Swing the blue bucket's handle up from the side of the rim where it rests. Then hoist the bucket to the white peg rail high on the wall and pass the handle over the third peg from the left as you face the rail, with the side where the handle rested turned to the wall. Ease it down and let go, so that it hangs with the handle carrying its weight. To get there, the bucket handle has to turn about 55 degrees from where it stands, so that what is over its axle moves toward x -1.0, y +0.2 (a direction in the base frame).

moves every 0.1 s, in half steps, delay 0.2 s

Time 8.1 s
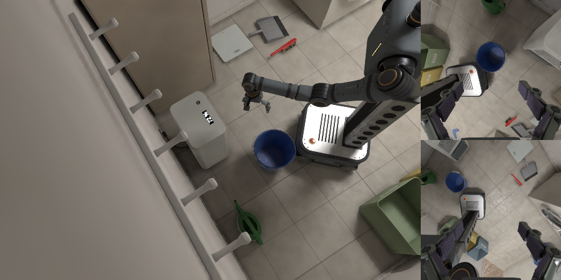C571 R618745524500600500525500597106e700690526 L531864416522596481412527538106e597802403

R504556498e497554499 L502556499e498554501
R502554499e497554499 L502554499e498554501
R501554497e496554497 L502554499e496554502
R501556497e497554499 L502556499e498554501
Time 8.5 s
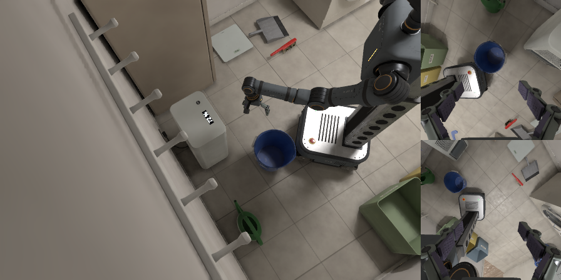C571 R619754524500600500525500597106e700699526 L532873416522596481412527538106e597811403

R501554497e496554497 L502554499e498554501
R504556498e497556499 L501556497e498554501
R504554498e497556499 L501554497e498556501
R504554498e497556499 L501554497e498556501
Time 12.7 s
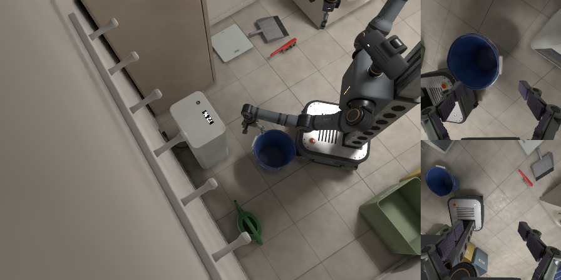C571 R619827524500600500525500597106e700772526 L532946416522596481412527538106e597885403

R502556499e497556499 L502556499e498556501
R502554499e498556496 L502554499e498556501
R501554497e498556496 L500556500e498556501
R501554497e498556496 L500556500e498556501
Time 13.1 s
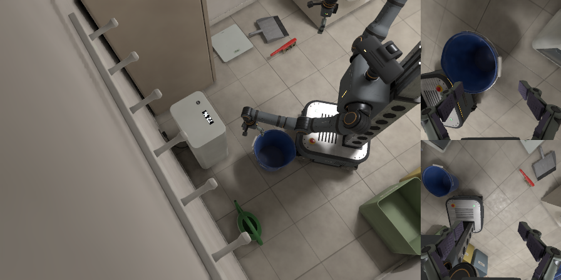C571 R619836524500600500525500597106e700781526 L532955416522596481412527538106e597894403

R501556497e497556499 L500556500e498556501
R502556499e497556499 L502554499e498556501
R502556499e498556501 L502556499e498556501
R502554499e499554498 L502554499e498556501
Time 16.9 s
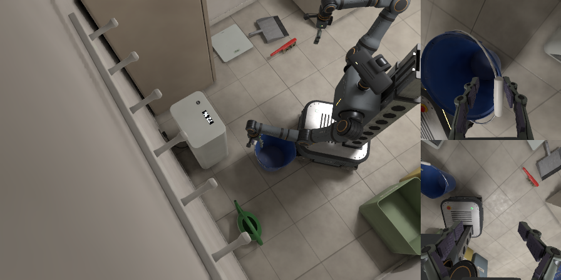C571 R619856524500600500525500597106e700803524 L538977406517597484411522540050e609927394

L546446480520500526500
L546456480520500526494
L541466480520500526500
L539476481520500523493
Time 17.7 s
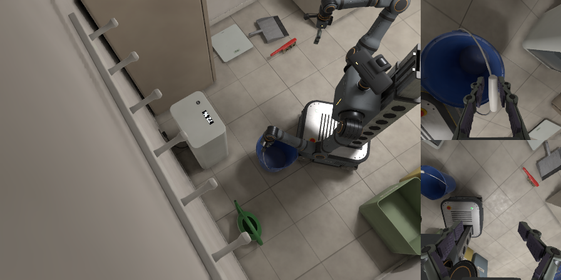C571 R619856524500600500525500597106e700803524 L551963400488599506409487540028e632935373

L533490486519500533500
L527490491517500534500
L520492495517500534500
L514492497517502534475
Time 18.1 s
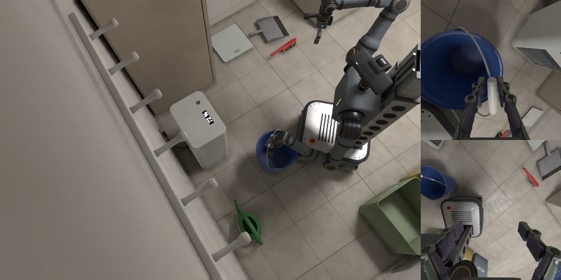C571 R619856524500600500525500597106e700803524 L556962397470594515414467538025e645931354

L506494499
L501494502509502513500
hold
hold
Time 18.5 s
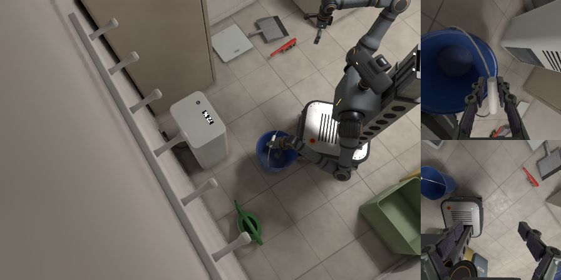C571 R619856524500600500525500597106e700803524 L558961397457587522420451536025e651925342

hold
hold
hold
hold
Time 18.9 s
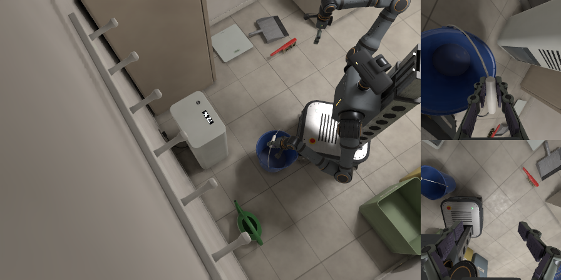C571 R619856524500600500525500597106e700803524 L558960397455586524421449535018e651923341

hold
hold
L499498503
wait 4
R502496499 L500496500
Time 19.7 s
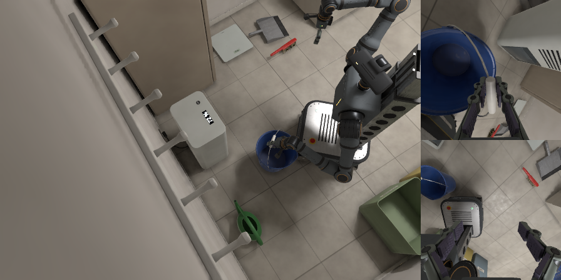C571 R618856524500600500525500597106e700803524 L558960397455586524422449536018e651924341

R502492499e500494500 L500492500e503494501
R502484499e500486500 L500484500e503484501
R502474499e501474502 L502472499e502474499
R503464501e500464500 L502460499e499464498
R502454499e500454500 L502450499e499454498
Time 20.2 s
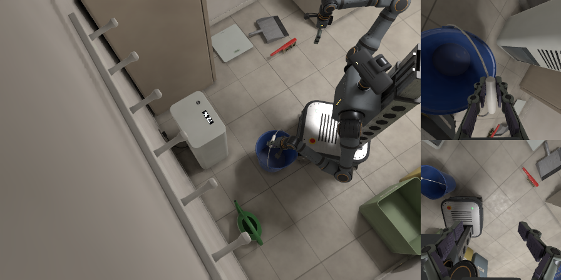C571 R618854524500600500525500597106e700801524 L558959397454586524422449535018e652922342

R502444499e499446498 L502440499e496444496
R502436499e500440496 L502430499e494438492
R502428499e500436491 L502424499e489434487
R503428501e499436494 L502424499e491434491
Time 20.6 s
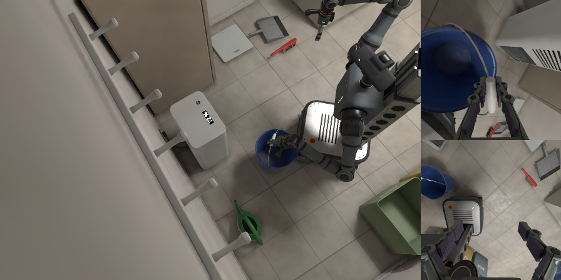C571 R618847524500600500525500597106e700794523 L558951397454586524422449535018e651914341

R502430499e500438496 L502428499e495436494
R502436499e500438500 L502434499e497438499
R502438499e500438500 L501436502e500440500
R502440499e498440501 L501436502e500440500
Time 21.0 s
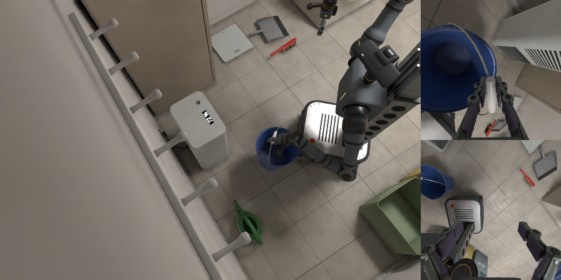C571 R619837524500600500525500597106e700786523 L558941397455586523422449535018e651906340

R503438501e500440500 L503436501e499440498
R503438501e500442500 L502434499e496440497
R503440501e500442500 L502436499e499440498
R502442499e498442501 L502440499e500442500
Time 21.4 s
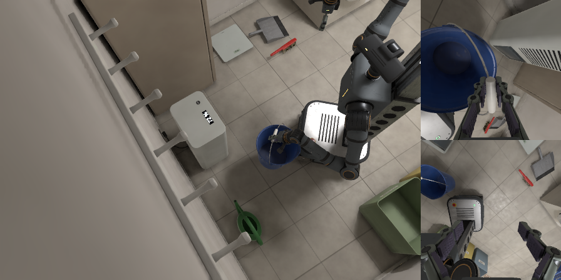C571 R619826524500600500525500597106e700774523 L558931397454586524422449535018e651895340

R502440499e500442500 L502438499e499442498
R502440499e500442500 L502440499e500442500
R502438499e500442500 L502436499e496440497
R502440499e500440500 L502436499e498440501
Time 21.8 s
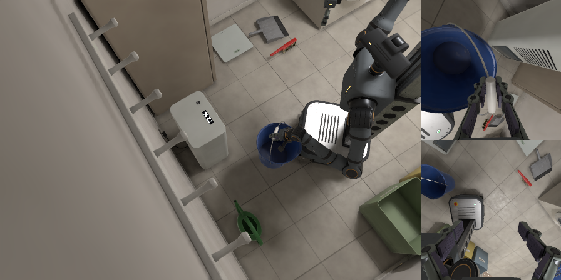C571 R619818524500600500525500597106e700767523 L558923397454586524422449535018e651888340

R502438499e500440500 L500434500e497440499
R502440499e498440501 L502436499e500440500
R503438501e500440500 L502436499e500440500
R503438501e500440500 L503436501e499440498
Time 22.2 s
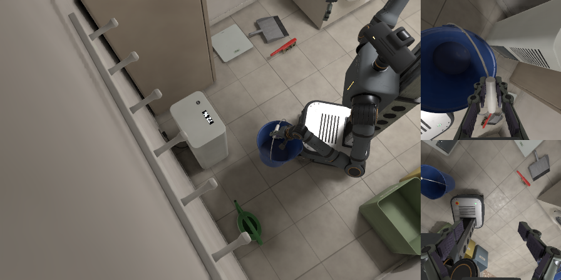C571 R618808524500600500525500597106e700756523 L558912397454586523422449535018e651876340

R503440501e500440500 L503438501e500442500
R502440499e500442500 L503438501e497442499
R502440499e500442500 L502438499e497442499
R502440499e500442500 L502438499e497440499
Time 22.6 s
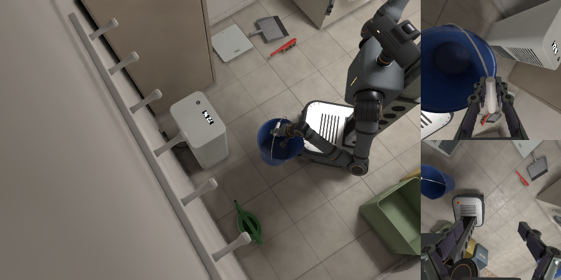C571 R619800524500600500525500597106e700749523 L558904397454586524422449535018e651869340

R502440499e500440500 L502438499e500442500
R502440499e500440500 L502438499e500440500
R503438501e500440500 L502434499e497438499
R503438501e500440500 L502436499e497440499
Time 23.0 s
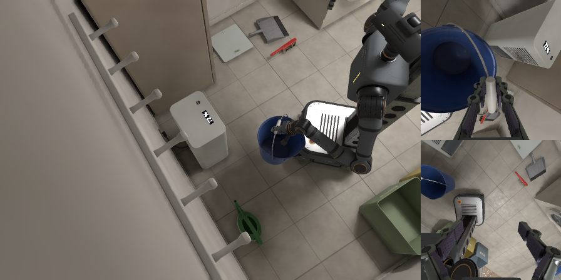C571 R618790524500600500525500597106e700737523 L558894397454586524422449535018e651858340

R503438501e500440500 L502436499e497440499
R502438499e500440500 L502436499e497440499
R502440499e500440500 L503438501e500440500
R502444499e500442504 L503442501e502442504
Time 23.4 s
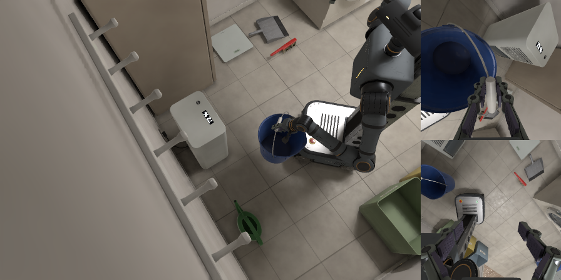C571 R618780524500600500525500597106e700728523 L558885397454586523422449535018e651848340

R504452498e501448511 L503450501e507448510
R504462500e500458509 L502458499e504458509
R503472501e501470506 L502468499e504470507
R503482501
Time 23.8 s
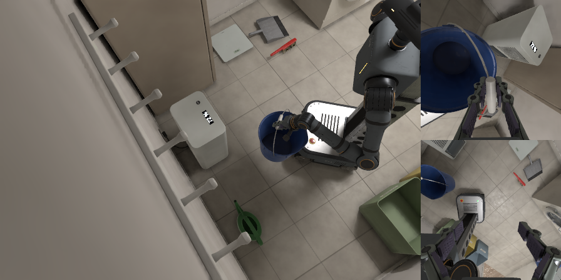C571 R618772524500600500525500597106e700719524 L558877397454586524422449536018e652840341

hold
hold
hold
hold
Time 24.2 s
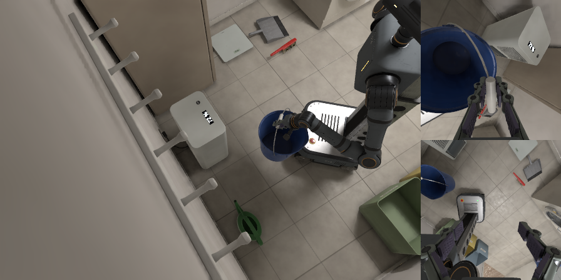C571 R618770524500600500525500597106e700717524 L558875397455586524422449535018e652838341

L503494501
R503494501 L503490501
R502486499e500488500 L503482501e498488501
R502476499e500476500 L502472499e498478501
R504466498e500464500 L502462499e501466502
R504456500e500456500 L502454499e500456500
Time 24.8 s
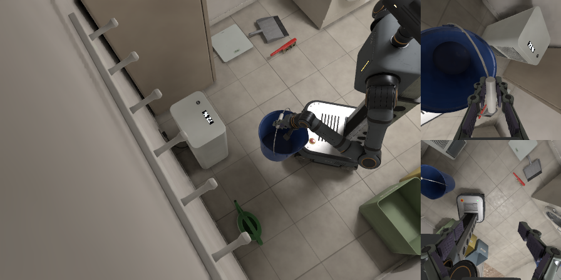C571 R618769524500600500525500597106e700716524 L558874397454586524422449535018e652837341

R504448500e500448500 L502446499e499448498
R503438501e498442496 L502436499e496442496
R502430499e497436490 L502428499e491436491
R502430499e497436490 L502426499e492436493
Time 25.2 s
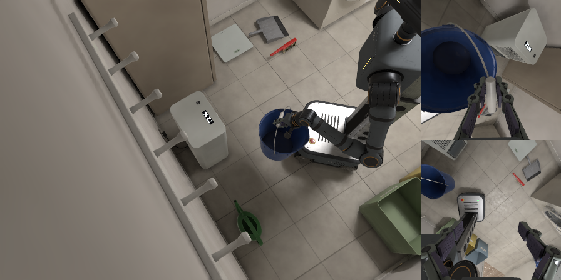C571 R618764524500600500525500597106e700711524 L558868397454586524422449535018e652831341

R502432499e499436494 L503428501e495436494
R504434498e499440498 L503430501e496438496
R503436501e500440500 L503434501e498438496
R503436501e500440500 L503434501e498438496
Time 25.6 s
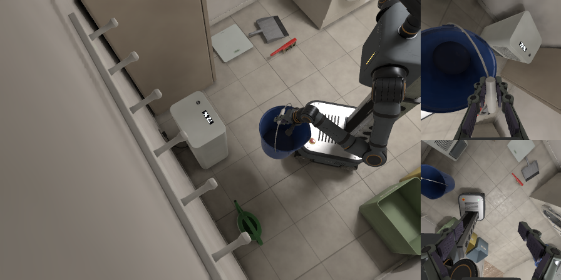C571 R618752524500600500525500597106e700699523 L558856397455586524422449535018e651819340

R503436501e500440500 L502436499e499438498
R504436498e500440500 L502434499e499438498
R504436498e500438500 L504434498e499438498
R504438498e500438500 L504436498e500438500
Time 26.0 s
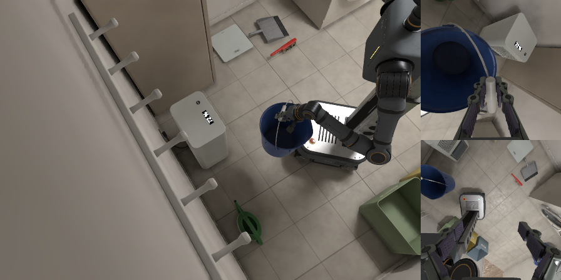C571 R618743524500600500525500597106e700689523 L558847397454586524422449535018e651810340

R503438501e500438500 L504436500e500438500
R503440501e498440501 L503438501e501442502
R503438501e500440500 L503436501e497440499
R502440499e500440500 L502436499e497440499
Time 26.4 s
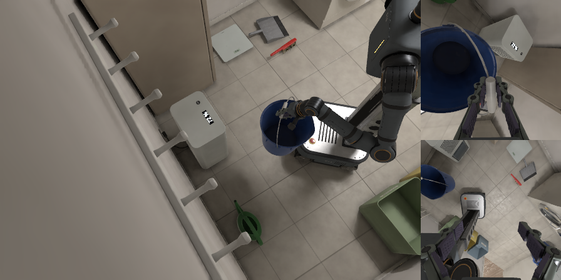C571 R618733524500600500525500597106e700680523 L558837397454586524422449535018e651800340

R504438498e500440500 L502434499e496438497
R504440498e500440500 L502436499e498440501
R504438498e500440500 L502436499e497440499
R503436501e500440500 L502434499e497440499
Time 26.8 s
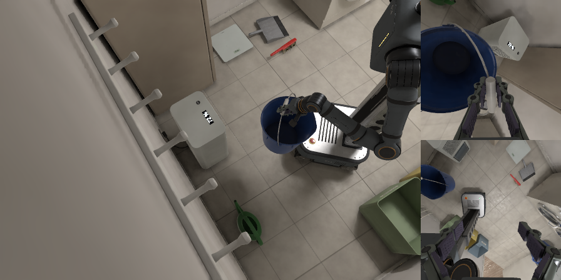C571 R618725524500600500525500597106e700673523 L558829397455586524422449535018e651793340

R503436501e500440500 L503434501e496438497
R503440501e498440501 L503436501e500440500
R504438498e500440500 L504436500e499440498
R504438498e500440500 L504436498e500440500
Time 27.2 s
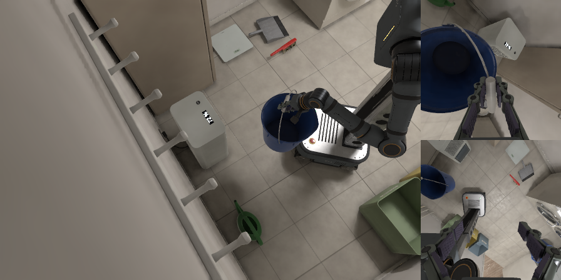C571 R618715524500600500525500597106e700663523 L558820397454586524422449535018e651784340

R504436498e500438500 L504434498e496438497
R504436500e500438500 L502434499e497438499
R503438501e498438501 L502434499e498440501
R503438501e498438501 L503436501e498440501
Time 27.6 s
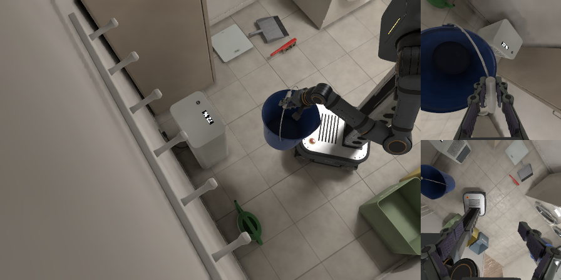C571 R618705524500600500525500597106e700651523 L558809397455586523422449535018e651772340

R503440501e497440499 L503436501e500440500
R504440498e499440498 L503438501e500440500
R504442498e500440500 L504438498e500442500
R504444498e500442504 L504444498e502444504
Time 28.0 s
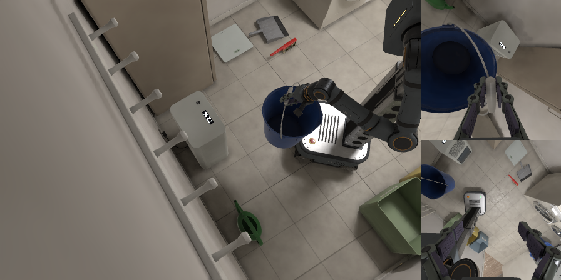C571 R618695524500600500525500597106e700642523 L558800397454586524422449535018e651762340

R504452500e500448509 L504450498e506448508
R503462501e500458509 L503460501e504458507
R503472501e498470505 L503468501e504472507
R503482501
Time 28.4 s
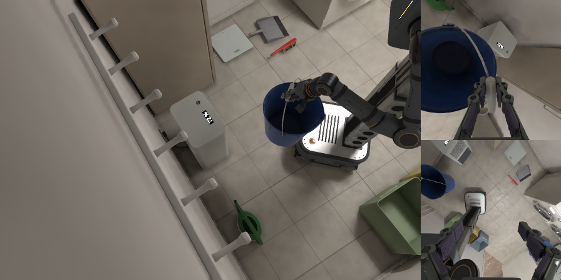C571 R618687524500600500525500597106e700634524 L558792397454586524422449536018e652754341

hold
hold
hold
hold
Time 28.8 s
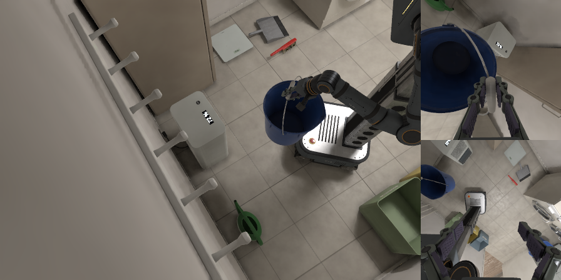C571 R618685524500600500525500597106e700632524 L558789398455586524422449535018e652752341

hold
L496488497500498500500
L488478493502494499500
L475464486503492501500
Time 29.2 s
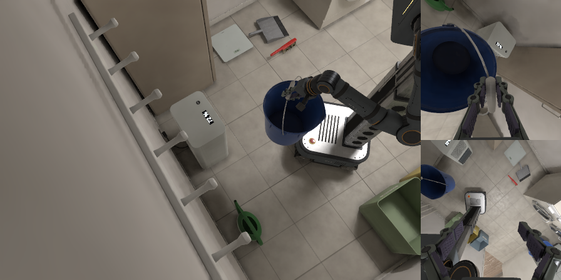C571 R618685524500600500525500597106e700631524 L558789397454586524422449535018e652752341

L463450480502490504500
L450434471503486505500
L438418466501482506500
L428404458502480508500
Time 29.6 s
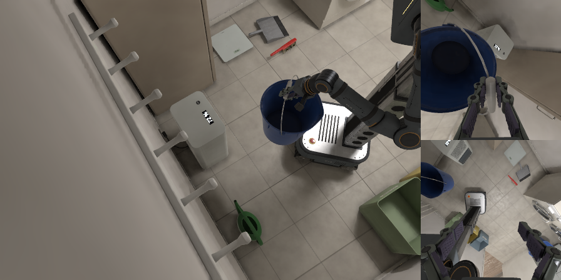C571 R618685524500600500525500597106e700632524 L552783395452585522421447530018e644748335

L423392453502478508500
L421382448503476510500
L423376442503474510500
L425372439503474510500
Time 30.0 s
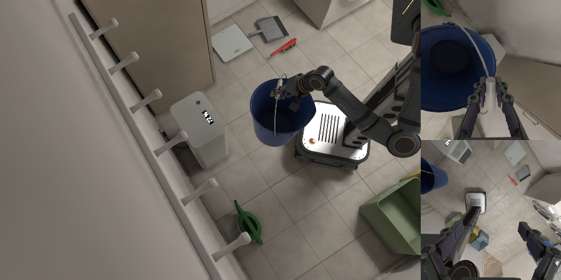C571 R618685524500600500525500597106e700632524 L540768388447583518419444520018e630734325

L429372437503474510500
L433370437503476510500
L439370434501474511500
L442368433501474511500
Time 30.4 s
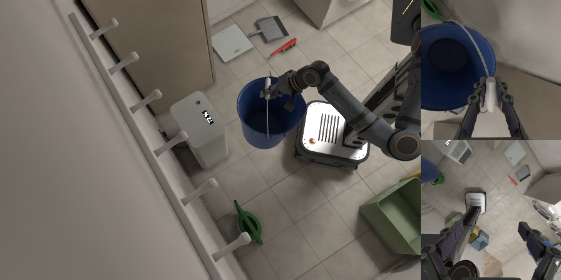C571 R618684524500600500525500597106e700632524 L528749378442580512420441508018e621717318

L446366431501474511500
L449366429501476511500
L453368427501476511500
L458368427501476511500
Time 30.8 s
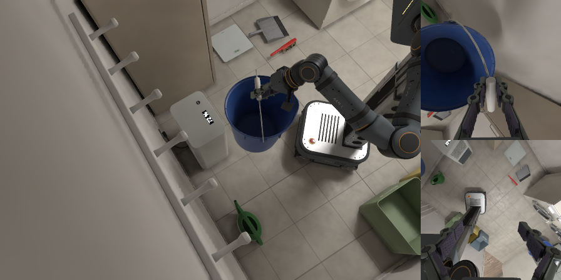C571 R618684524500600500525500597106e700632524 L519729368437578504422437497018e615712318

L461368426501476511500
L464366426499476512500
L468366426499476512500
L473364426499476512500
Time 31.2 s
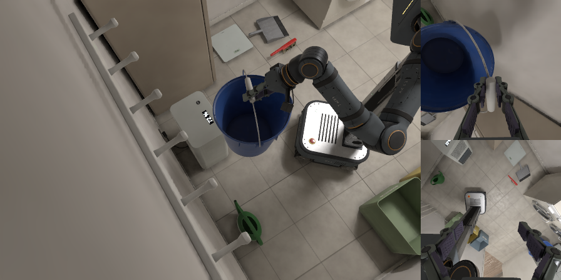C571 R618684524500600500525500597106e700632524 L512708355434575497426434487018e606715325

L476364425498474510500
L480364423498476510500
L483364424498476510500
L485364425496476511500
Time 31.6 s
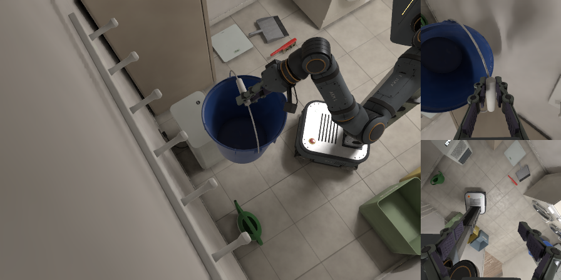C571 R618684524500600500525500597106e700632524 L507688343431572488431431478018e592712335

L490366425496476511500
L492372430495478509500
L497380435497480508500
L499396445497484508500
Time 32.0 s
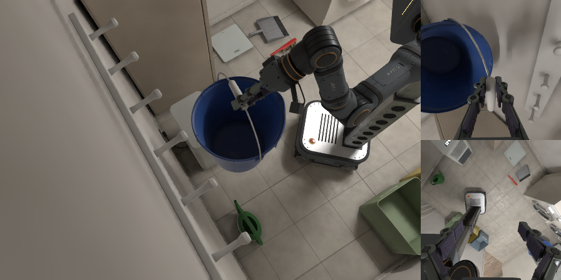C571 R618684524500600500525500597106e700632524 L505668331430569479437428471018e582700344

L502412454496486506500
L502432468496488506500
L503450479
L504468489
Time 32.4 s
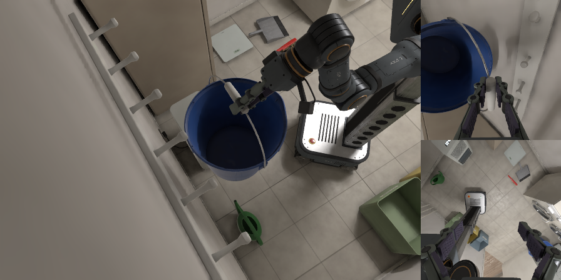C571 R618684524500600500525500597106e700632524 L504654322431567473442426467018e578688350

hold
hold
hold
hold
